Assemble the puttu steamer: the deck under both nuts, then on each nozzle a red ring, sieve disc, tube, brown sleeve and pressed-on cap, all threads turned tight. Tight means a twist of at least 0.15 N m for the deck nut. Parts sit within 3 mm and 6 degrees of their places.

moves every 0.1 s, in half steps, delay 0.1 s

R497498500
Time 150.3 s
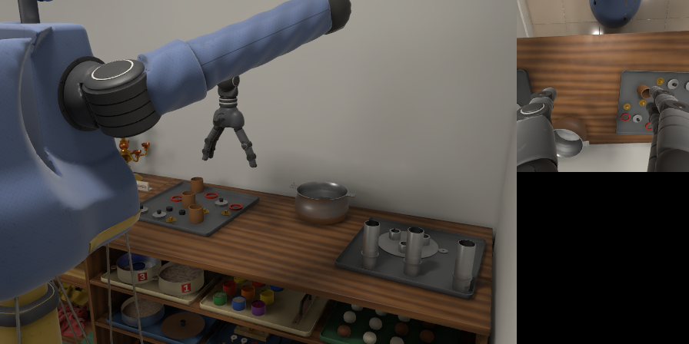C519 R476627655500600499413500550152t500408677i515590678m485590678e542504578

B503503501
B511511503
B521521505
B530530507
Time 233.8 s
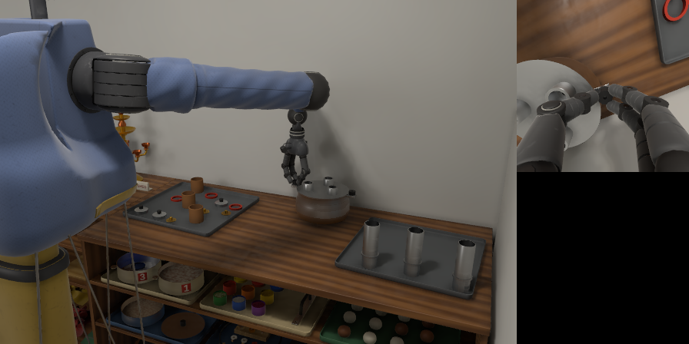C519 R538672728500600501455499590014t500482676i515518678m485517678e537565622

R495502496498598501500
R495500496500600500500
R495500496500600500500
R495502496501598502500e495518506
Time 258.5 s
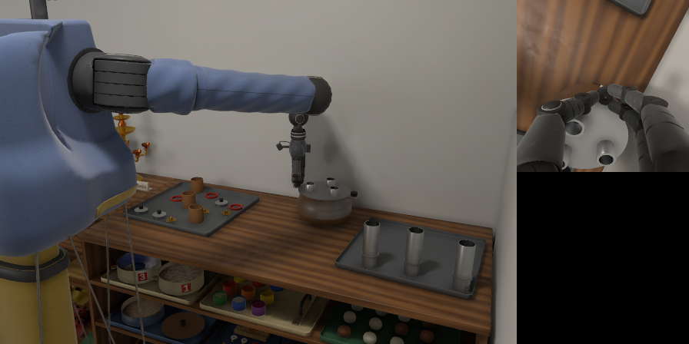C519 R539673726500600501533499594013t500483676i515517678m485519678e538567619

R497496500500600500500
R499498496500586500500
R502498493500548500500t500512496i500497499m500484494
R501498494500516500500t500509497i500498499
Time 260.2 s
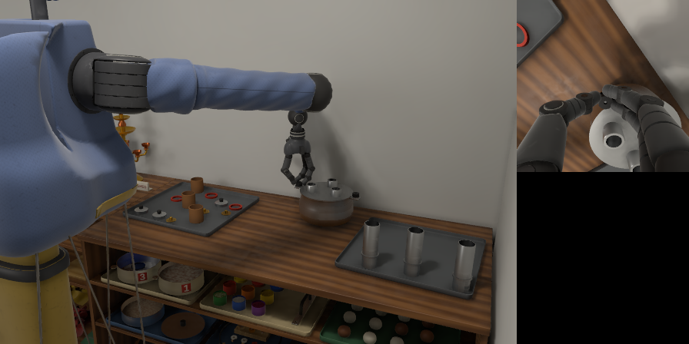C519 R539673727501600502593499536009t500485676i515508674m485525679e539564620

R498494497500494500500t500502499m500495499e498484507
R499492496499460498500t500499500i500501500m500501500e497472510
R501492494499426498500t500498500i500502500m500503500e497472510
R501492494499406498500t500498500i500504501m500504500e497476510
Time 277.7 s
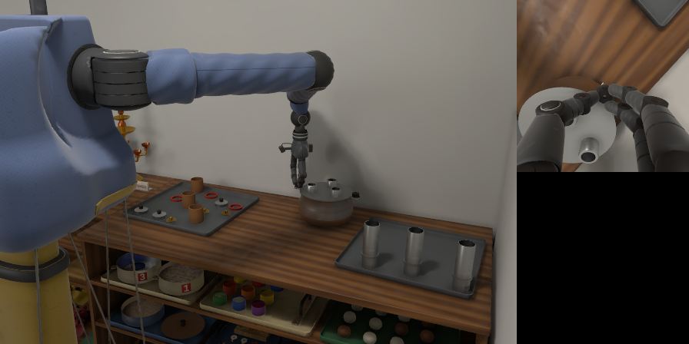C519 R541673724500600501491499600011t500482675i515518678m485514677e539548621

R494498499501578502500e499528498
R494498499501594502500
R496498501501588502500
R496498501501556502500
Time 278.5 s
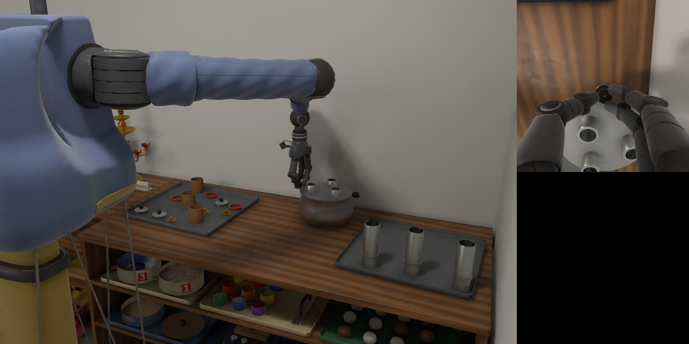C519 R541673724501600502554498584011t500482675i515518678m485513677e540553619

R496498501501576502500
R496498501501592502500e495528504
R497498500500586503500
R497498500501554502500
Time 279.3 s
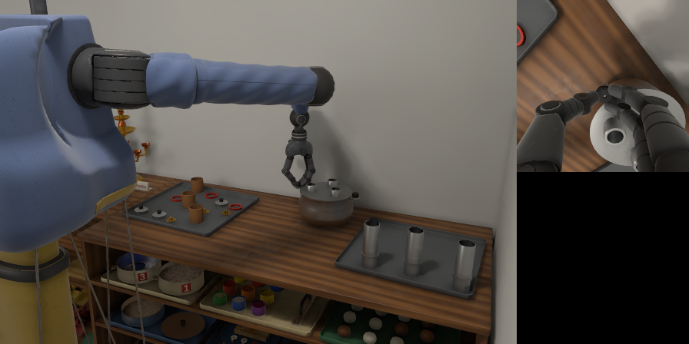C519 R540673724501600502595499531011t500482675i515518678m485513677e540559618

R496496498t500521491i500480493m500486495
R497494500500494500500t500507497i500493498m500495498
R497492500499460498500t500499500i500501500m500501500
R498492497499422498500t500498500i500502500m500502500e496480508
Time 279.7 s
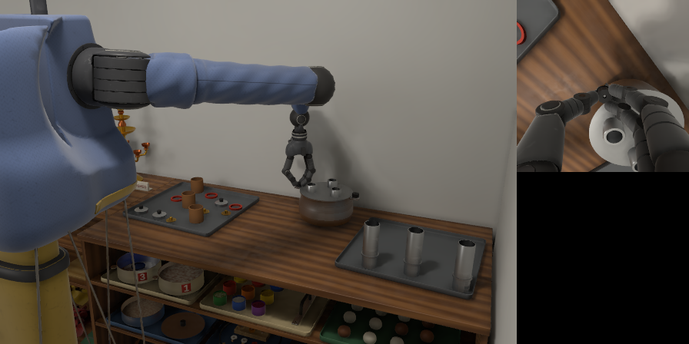C519 R541673724501600502591499542013t500481676i515520678m485514677e540558618

R498490497499404498500t500497500i500503500m500504500e496474515
R497488500499400498500t500497500i500501499m500505500e494472512
R497492500499400498500i500501499e493480515
R498490501500400497500t500499500e495476514
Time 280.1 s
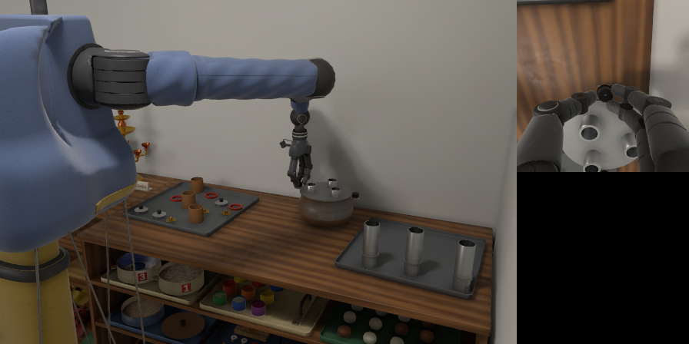C519 R541672724500600502531498595021t500478676i515523678m485519677e540551619

R500496497499400496500m500504500e494478512
R500492500500400497500
R499496498499412498500t500499500
R499496498499450498500t500498501m500502501
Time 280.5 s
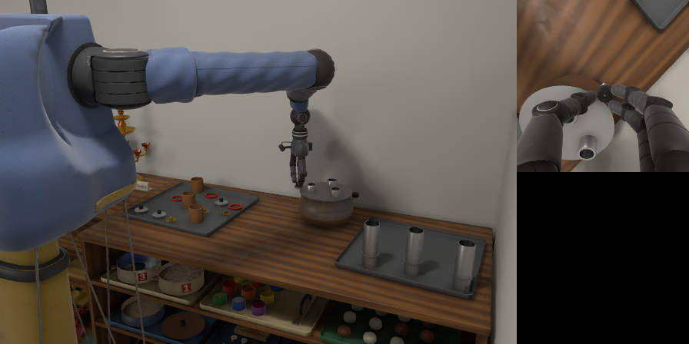C519 R541671724500600502470498596023t500477676i515523678m485522677e540546620

R498498497499484498500m500502501
Rt500498501
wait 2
R497502500t500505500i500496500m500496500
R497508500
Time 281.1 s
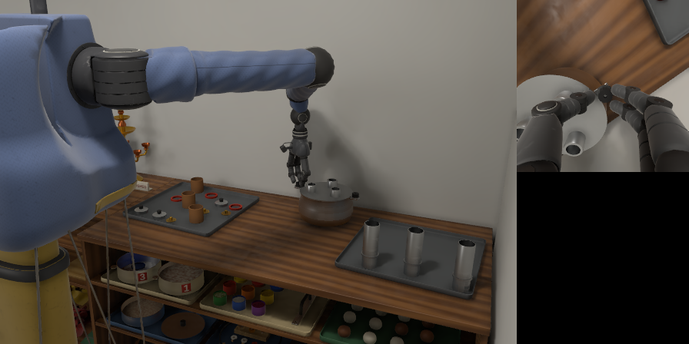C519 R541672724501600502464499593025t500476677i515523678m485523678e539546621

R496508501t500505500i500496500m500495500
R497502502500502500500t500505500i500496500m500501500
Rt500502500i500501500m500501500
R497500500t500511496i500493498m500492498
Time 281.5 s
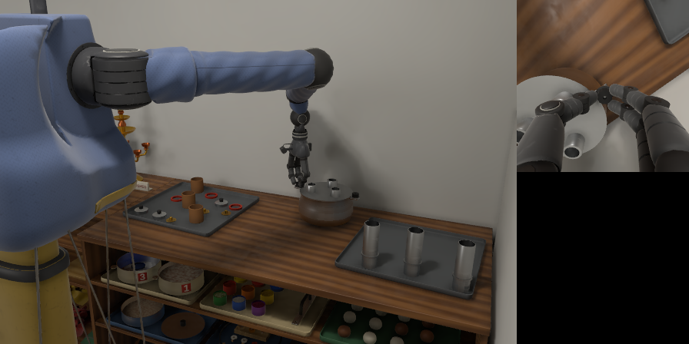C519 R541673724501600501465499593018t500480677i515520678m485521678e539547621

Rt500521490i500484494m500483494
R497500500503502500500t500529484i500477490m500476490
R496498501503514500500t500528485m500479491e500504503
R496498501500526500500t500528486i500477490m500479491
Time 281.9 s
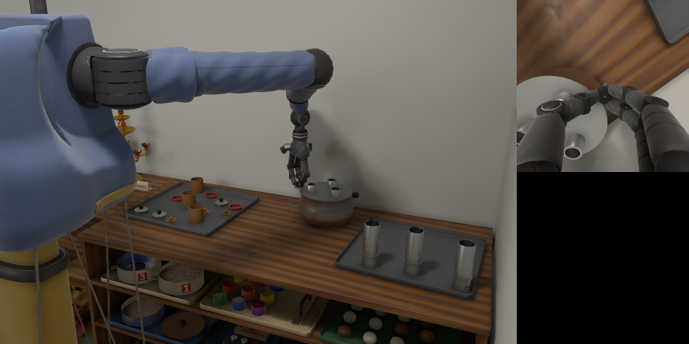C519 R541673724501600502468498595012t500483675i515518677m485517677e539547621

R494498502500532500500
R494496502501532502500
R494496499501522502500
R496498498500510500500
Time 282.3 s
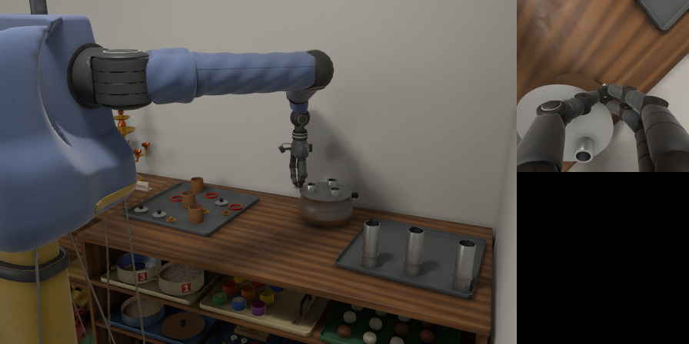C519 R541673724500600502486498599012t500483675i515517677m485518677e539548621

hold
hold
R497498500500516500500
R497498500500528500500
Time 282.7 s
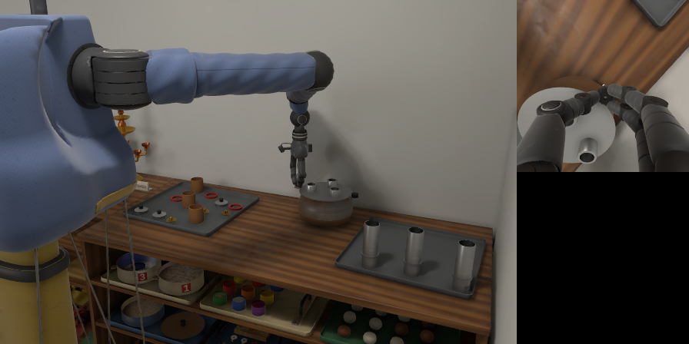C519 R541673724501600501492499600012t500483675i515517677m485518677e539549621

R499498498500522500500i500480491m500477490
hold
hold
R498498497500504500500
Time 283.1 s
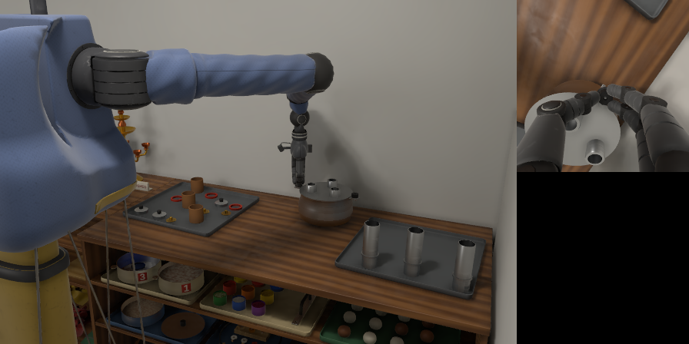C519 R541673724501600502502498600011t500484675i515516677m485519677e539550621

R496498498500508500500
R496498498500510500500
R497498500500508500500
R497498500500508500500
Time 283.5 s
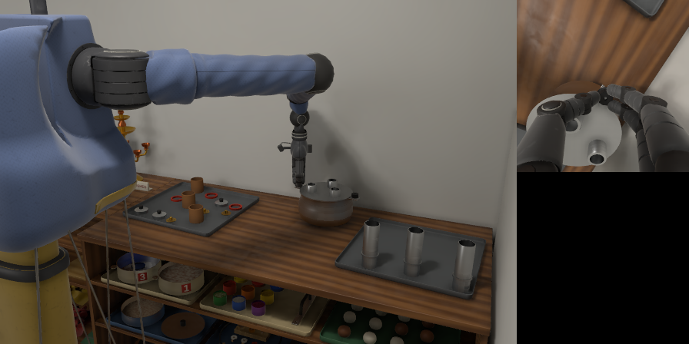C519 R541673724501600502506498600011t500484675i515516677m485519678e539550620

R497498500500510500500
R496498498501508502500
R496498498501506502500
R496498498500504500500
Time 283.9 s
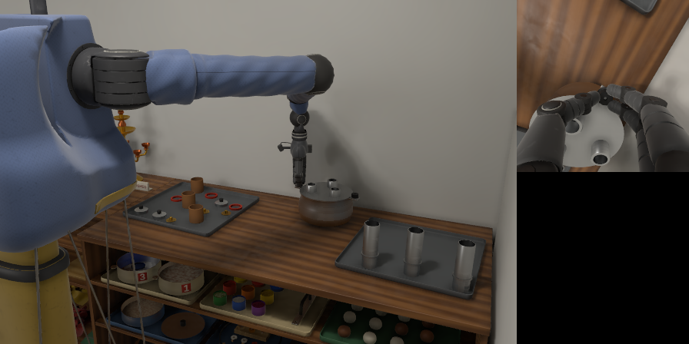C519 R541673724501600502511498599011t500484675i515515677m485520678e540551620

hold
hold
R497498500498510501500t500526487i500482492m500474489
R497498500498518501500
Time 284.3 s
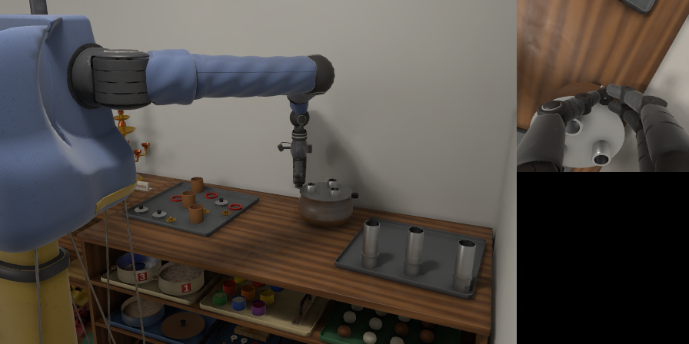C519 R541673724501600502513498599011t500484675i515515677m485520678e540551620

R496498498500522500500
R496498498500524500500e495504504
R496498498501524502500
R497498500501522502500
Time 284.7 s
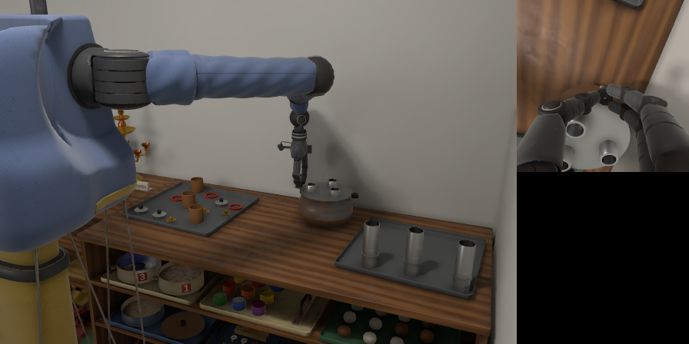C519 R540673724501600502530498595011t500484675i515515677m485520678e540551620

R497498500500514500500
hold
hold
hold
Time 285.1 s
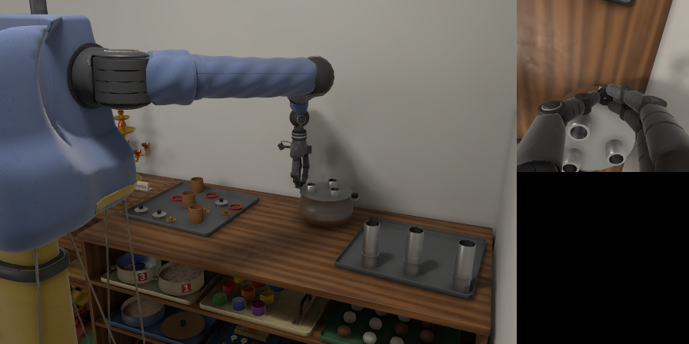C519 R540673724501600502535498593011t500484675i515515677m485520678e540552620

hold
R496496498t500513494i500491496m500486495
Rt500499500i500499500m500499500
R496494498t500498500i500501500m500501500
Rt500498500i500503500m500502500
R497492500t500497500i500504500m500503500
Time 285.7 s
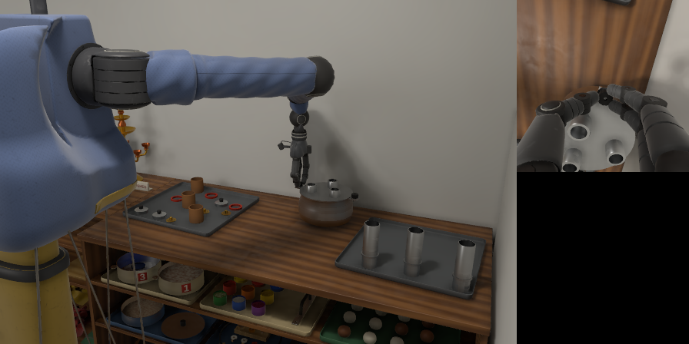C519 R540673724501600502536498593015t500481676i515516677m485522678e540552620

R497486500t500491500i500510500m500507500
R497470500498500501500t500482501i500520501m500517500e494480512
R497458500t500476501i500525501m500523500e493460515
R496454501498500501500t500478501i500522501m500519500e495460516
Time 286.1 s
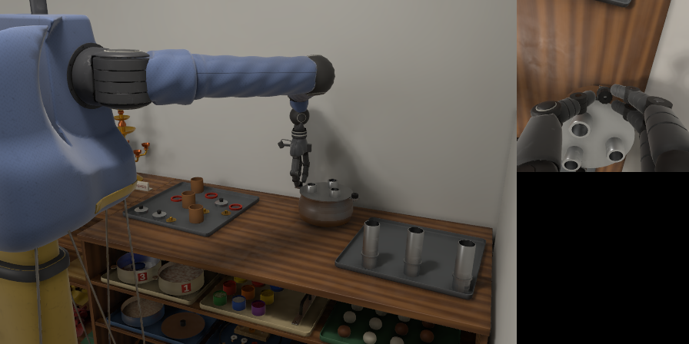C519 R540668724500600501536499593048t500465676i515534678m485537678e540547620

R496462498
R499474498
Re491492514
hold
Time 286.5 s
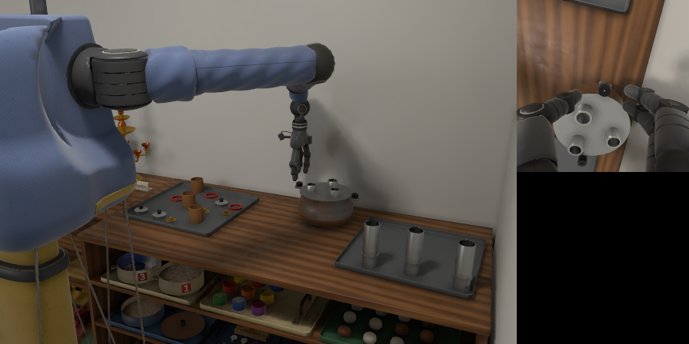C519 R540663724500600501536499593073t500452677i515547678m485547678e540543620

hold
Ri500501500
Rt500493502i500507502m500506502
Rt500484504i500519503m500519503
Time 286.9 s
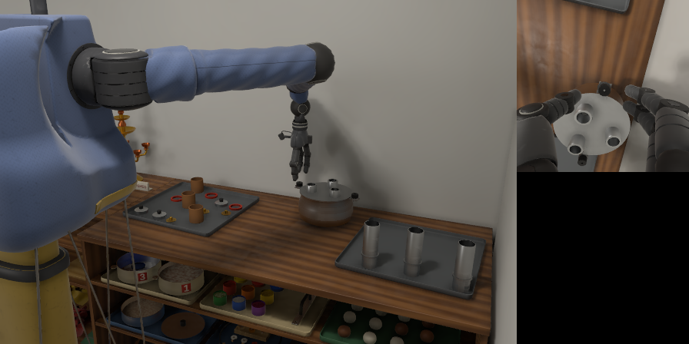C519 R540663724500600500536500593076t500450677i515549679m485549679e539542620

Rt500466502i500534502m500534502
Rt500464498i500534498m500534498
Ri500522497m500522497
Ri500513497m500513497
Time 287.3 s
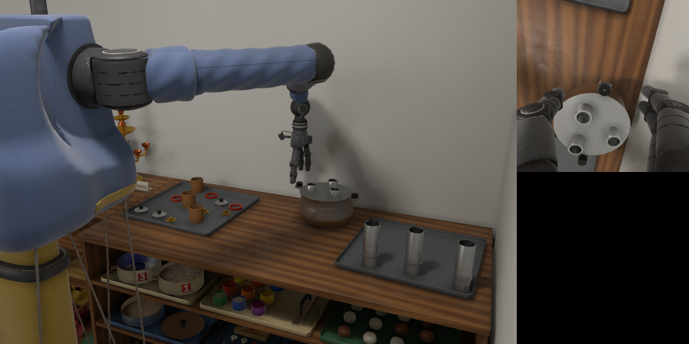C519 R540663724500600500536500593152t500411678i515586679m485586679e539542620

Rt500495498
Rt500498499
R497494500t500503500i500496500m500496500
R494482499t500512500i500488500m500488500
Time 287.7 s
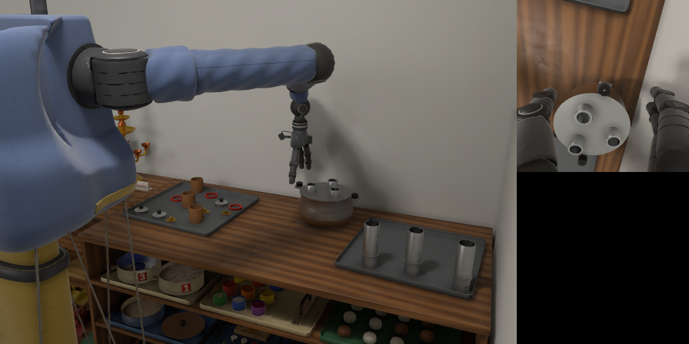C519 R540663724500600500536500593152t500409677i515590678m485590678e539542620

R488472501t500512500m500488500e491472514
R472476503499498498500t500510499i500490499m500489499e485462521
R455490506499496498500t500508499i500490499m500489499e483478525
R431516504498494501500t500506500i500489500m500489500e485510523
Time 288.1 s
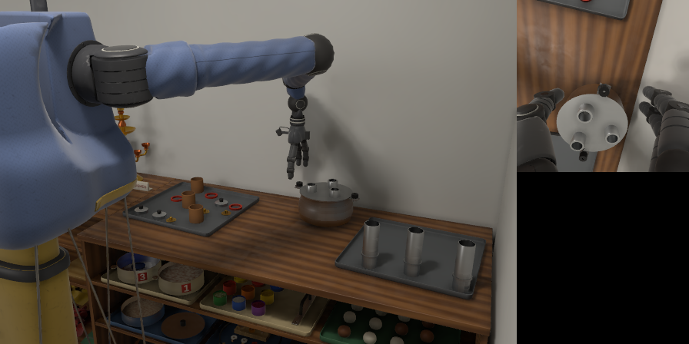C519 R535660725500600500535500594129t500423676i515575678m485574678e538536623

R417522511500492500500t500506500i500488500m500488500
R402544512500488500500t500506500i500488500m500487500
R393552514500486500500t500507500i500488500m500488500
R388554513500484500500t500508500i500488500m500488500e469534545
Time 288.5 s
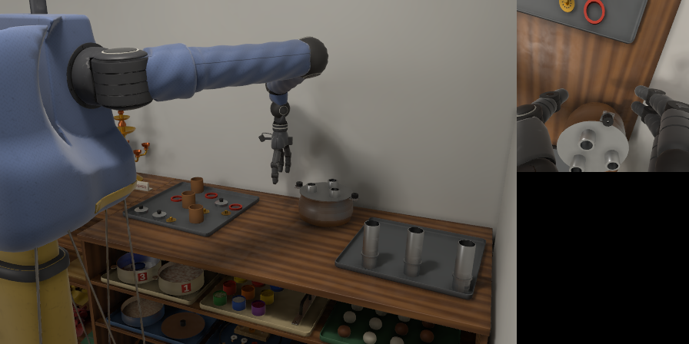C519 R513670728500600500526500597104t500432677i515559678m485558678e534541629

R388554513500484500500t500508500i500488500m500488500e465534550
R389554514501486502500t500509500i500495500m500495500e464540549
R392558512501488502500t500509500i500495500m500495500e461544548
R401556510500488500500t500510500i500496500
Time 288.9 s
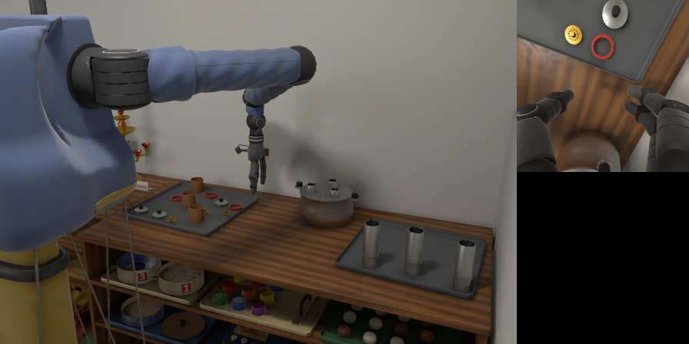C519 R493681730500600500517500599087t500441677i515551678m485550678e526548639

R408560510500490500500t500510500
R427556509500492500500t500501500i500497500m500496500
R448552503t500511499i500489499m500489499e474556519
R471544501t500503500i500498500m500498500e484548509
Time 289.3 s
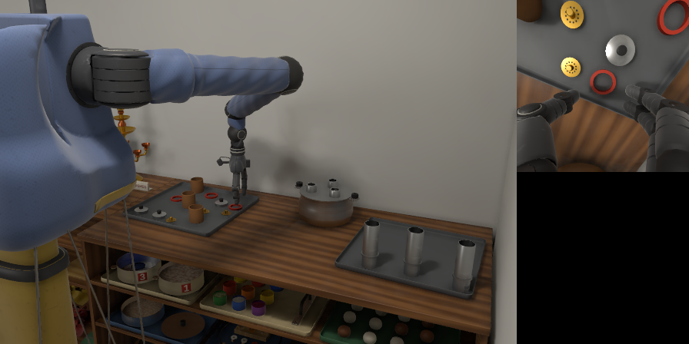C519 R477694732500600499511501599075t500448677i515546678m485545678e519558646

R487534499t500513498i500492499m500493499
R497516500t500498500i500505500m500506500
hold
Ri500506501m500506501
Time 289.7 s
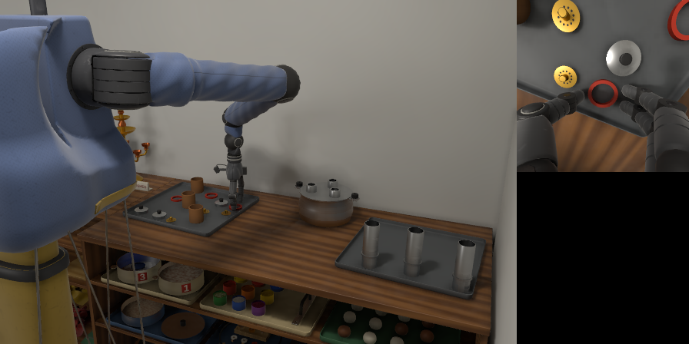C519 R476699732500600499511501599069t500454676i515545678m485545677e517562646

hold
hold
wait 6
R497504502t500506493i500495494m500495494
R496510505
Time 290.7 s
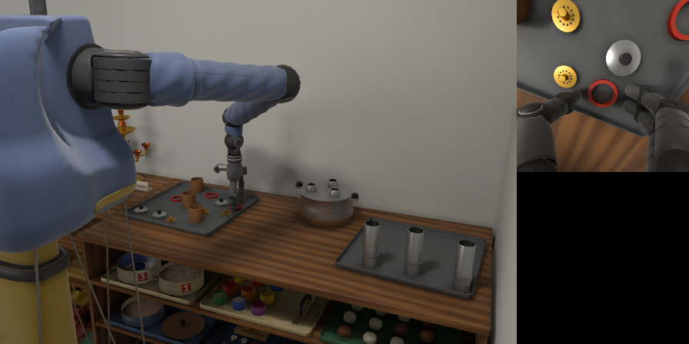C519 R476699732500600499511501599074t500451676i515548678m485548678e517562647

R497512502t500505493i500495493m500495493
R497510502t500504493i500496493m500496493
R497510500t500504494i500496493m500496493
R497508500t500503495i500496492m500496492
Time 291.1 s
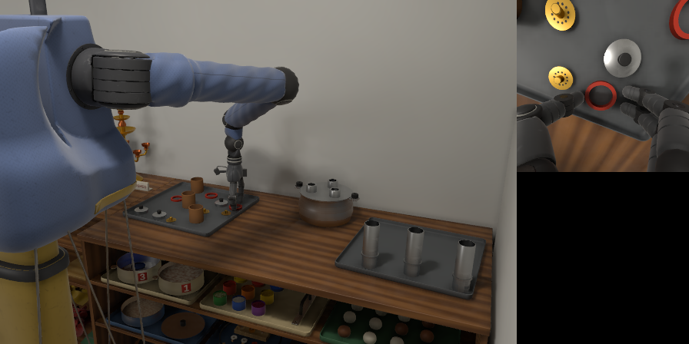C519 R476702733500600499511501599058t500459667i515540669m485540669e516564647

R499508498i500496492m500496492
R497508500t500501498i500496495m500496495
R497508500t500501497i500495497m500495497
Rt500502496i500495499m500495499
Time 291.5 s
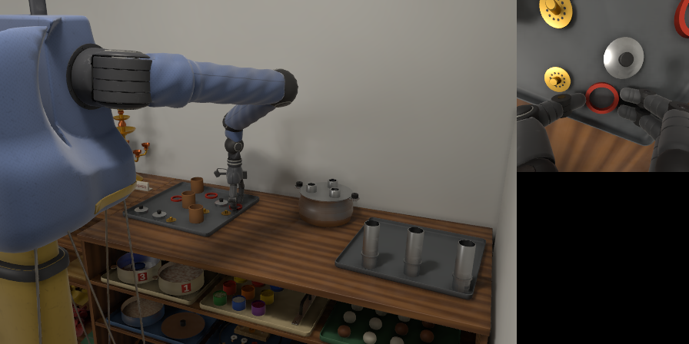C519 R476704733500600499511501599050t500462662i515535661m485535661e515565648

Rt500503497
R497498500t500503499i500495500m500499500
Rt500500502i500499500
Rt500502501i500499499m500498499
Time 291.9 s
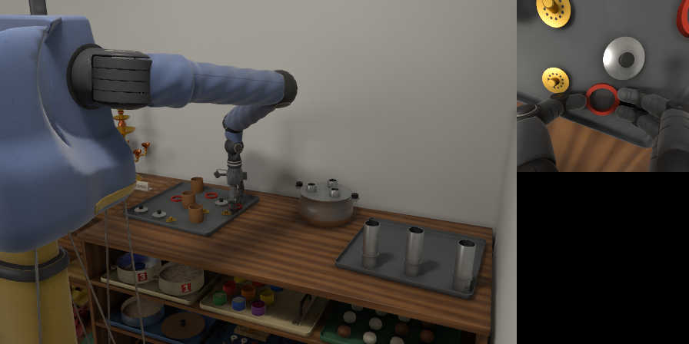C519 R476705733500600499511501599046t500463660i515531661m485532660e515566648

Rt500503500i500498499m500497499
hold
Rt500504499i500497499
R498492497
R498484497
R500470497t500503499m500496499
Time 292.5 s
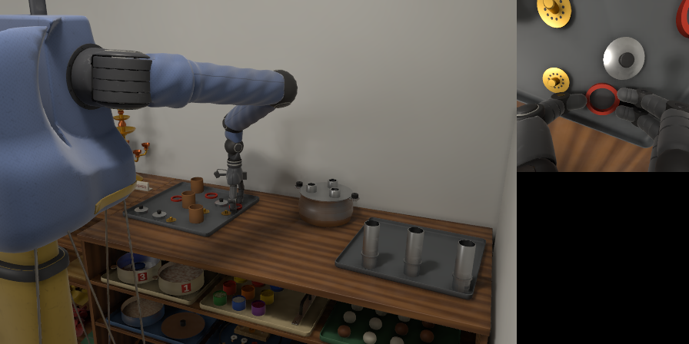C519 R476704733500600499511501599044t500464660i515531660m485531660e516565647

R506456498
R525438489500502500500t500504498i500497499m500495499
R545426480500506500500e536456468
R570422471500512500500e547454456
